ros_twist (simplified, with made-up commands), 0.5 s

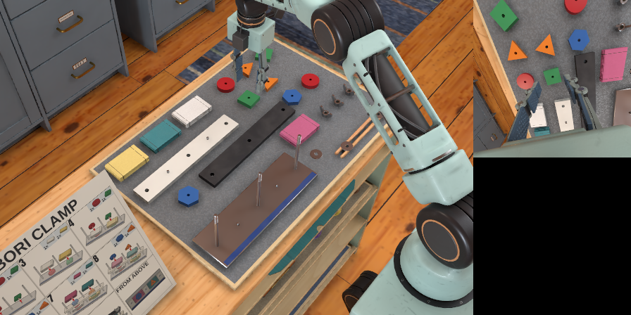R 642 -215 90, -1 1 -100, -100 -8 1, 55. Base. Camera 0 572 1064, 40 -47 -79, -75 -66 0

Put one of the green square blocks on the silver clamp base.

twist: {linear: {x: 0.000, y: -0.001, z: -0.045}, angular: {x: 0.00, y: 0.00, z: -0.01}}
gripper: {position: 0.055}
cmd_vel: {linear: {x: 0.000, y: 0.000}, angular: {z: 0.000}}
